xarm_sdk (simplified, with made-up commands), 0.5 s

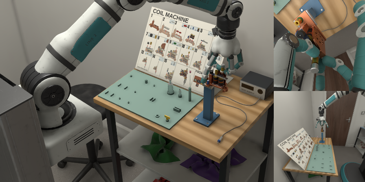R 683 -167 242, -3 1 -100, 10 -99 -1, 12, tips 0 -14 131, 89 -29 145, 6 13 131, -6 13 131, -89 -29 145. Base. Camera -444 -944 1162, 54 60 -59, 71 -70 -6
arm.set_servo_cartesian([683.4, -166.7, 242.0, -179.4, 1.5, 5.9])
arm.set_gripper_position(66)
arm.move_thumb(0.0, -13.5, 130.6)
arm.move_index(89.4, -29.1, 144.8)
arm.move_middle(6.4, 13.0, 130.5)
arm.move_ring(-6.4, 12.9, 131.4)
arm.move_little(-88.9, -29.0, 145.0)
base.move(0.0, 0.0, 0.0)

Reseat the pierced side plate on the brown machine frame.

arm.set_servo_cartesian([683.6, -166.3, 236.9, -179.2, 2.0, 5.8])
arm.set_gripper_position(0)
arm.move_thumb(0.0, 2.7, 117.3)
arm.move_index(89.5, -29.2, 144.7)
arm.move_middle(-1.0, -1.2, 119.6)
arm.move_ring(1.0, -1.2, 120.0)
arm.move_little(-89.5, -28.9, 145.2)
base.move(-0.1, 0.2, 0.0)
